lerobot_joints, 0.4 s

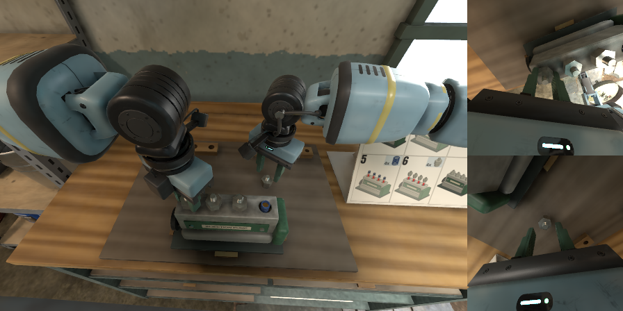R joints 123 22 -100 96 -86 81 -72, 500 -69 76, 0 0 -100, 57 82 0, 41. L joints 122 34 -86 126 97 -93 -120, 373 103 142, 0 0 -100, -54 -84 0, 27. Torso joints 401. Base. Head 3 48. Camera 194 4 474, 67 4 -74, 6 -100 0
{"right_j1.pos": 122.7, "right_j2.pos": 22.3, "right_j3.pos": -100.3, "right_j4.pos": 96.1, "right_j5.pos": -85.7, "right_j6.pos": 81.3, "right_j7.pos": -72.1, "right_grip.pos": 37, "left_j1.pos": 122.1, "left_j2.pos": 33.6, "left_j3.pos": -86.0, "left_j4.pos": 125.9, "left_j5.pos": 97.2, "left_j6.pos": -92.8, "left_j7.pos": -119.7, "left_grip.pos": 24, "t1.pos": 401.5, "forward.pos": 0.0, "left.pos": 0.0, "turn_left.pos": 0.0, "pan.pos": 3.2, "tilt.pos": 48.1}

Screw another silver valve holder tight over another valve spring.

{"right_j1.pos": 122.0, "right_j2.pos": 22.4, "right_j3.pos": -100.7, "right_j4.pos": 96.1, "right_j5.pos": -86.3, "right_j6.pos": 80.8, "right_j7.pos": -72.1, "right_grip.pos": 37, "left_j1.pos": 122.0, "left_j2.pos": 33.5, "left_j3.pos": -85.9, "left_j4.pos": 125.8, "left_j5.pos": 97.1, "left_j6.pos": -92.9, "left_j7.pos": -122.2, "left_grip.pos": 34, "t1.pos": 401.5, "forward.pos": 0.0, "left.pos": 0.0, "turn_left.pos": 0.0, "pan.pos": 3.1, "tilt.pos": 48.1}
